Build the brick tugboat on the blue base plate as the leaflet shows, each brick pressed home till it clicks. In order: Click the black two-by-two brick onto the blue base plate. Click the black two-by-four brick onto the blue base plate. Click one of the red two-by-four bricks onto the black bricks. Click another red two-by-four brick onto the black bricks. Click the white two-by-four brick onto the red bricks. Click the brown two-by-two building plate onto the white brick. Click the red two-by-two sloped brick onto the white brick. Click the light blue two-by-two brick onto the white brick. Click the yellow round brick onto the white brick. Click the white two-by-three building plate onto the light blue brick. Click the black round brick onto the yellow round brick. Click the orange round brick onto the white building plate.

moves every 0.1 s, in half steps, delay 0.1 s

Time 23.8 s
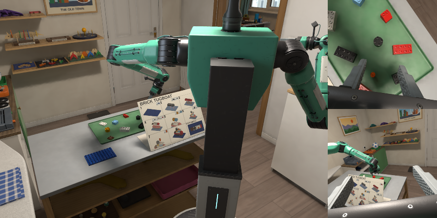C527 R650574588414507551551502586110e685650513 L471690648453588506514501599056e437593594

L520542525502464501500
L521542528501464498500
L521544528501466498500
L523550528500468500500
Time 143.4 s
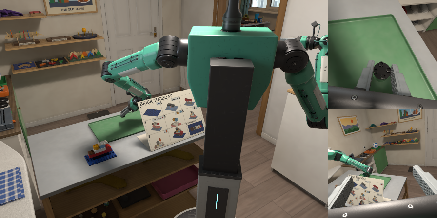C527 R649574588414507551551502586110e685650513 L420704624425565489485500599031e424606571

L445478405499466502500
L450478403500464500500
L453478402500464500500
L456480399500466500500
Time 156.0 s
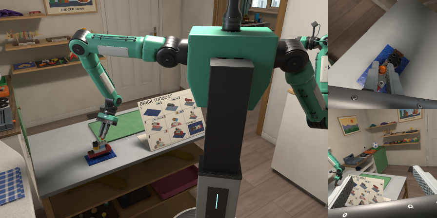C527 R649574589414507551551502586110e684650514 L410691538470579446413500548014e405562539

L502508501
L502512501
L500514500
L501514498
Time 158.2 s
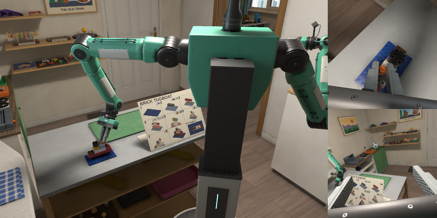C527 R649574588414507551551502586110e684650514 L410698538470579446412500548029e405568541

L501498498500500500500
hold
hold
hold
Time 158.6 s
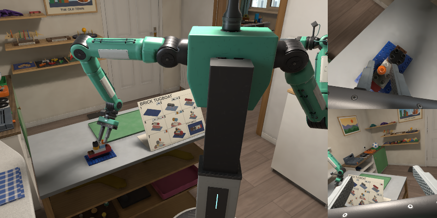C527 R649573588414507551551502586110e685650514 L410698538470579446412500548030e405568541

hold
L502476501
L505452504500500500540
L509436510500500500540e499454476
L514428518500500500540
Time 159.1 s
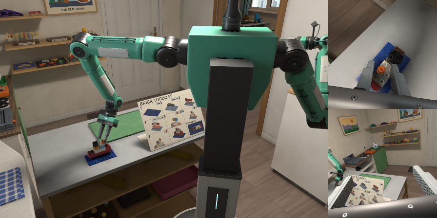C527 R649573589414507551551502586110e685650514 L410691539470579446413500549051e405561538

L518426526500500500529
L520430531
L523436539
L524440542
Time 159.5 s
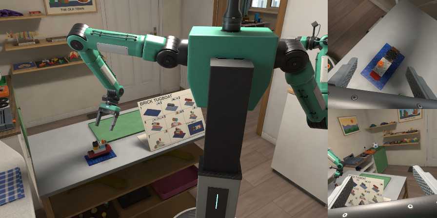C527 R649573588414507551551502586110e685650514 L414676546470579446413500549091e405553534

L522450537
L517464528
L511480515
hold
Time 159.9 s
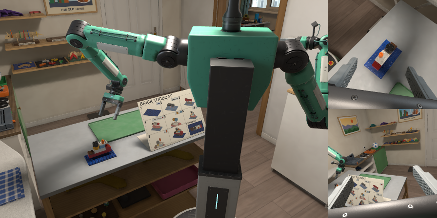C527 R649573589414507551551502586110e685650514 L418667554470579446413500548091e406551532

hold
hold
hold
hold
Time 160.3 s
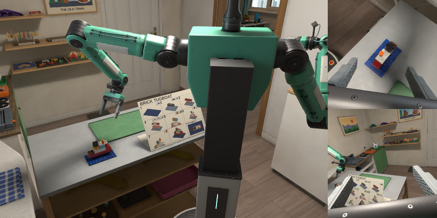C527 R649573588414507551551502586110e685650514 L418667554470579446412500548091e406551532

hold
hold
hold
hold
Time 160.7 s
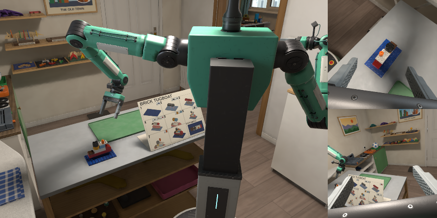C527 R649573588414507551551502586110e685650514 L418667554470579446412500548091e406551533

L501498498
done
